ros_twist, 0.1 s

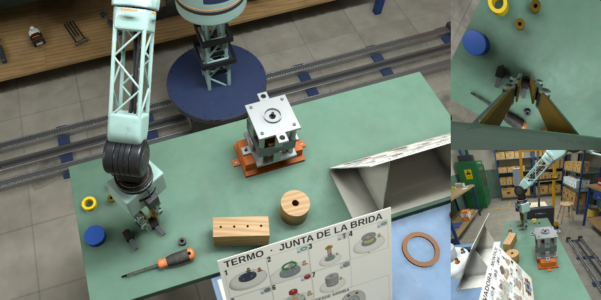R 918 -445 26, 0 0 -100, -48 88 0, 21. Base. Camera 1534 -377 1286, -52 14 -85, 30 95 -3

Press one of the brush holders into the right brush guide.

twist: {linear: {x: 0.000, y: 0.000, z: 0.000}, angular: {x: 0.00, y: 0.00, z: 0.00}}
gripper: {position: 0.010}
cmd_vel: {linear: {x: 0.000, y: 0.000}, angular: {z: 0.00}}
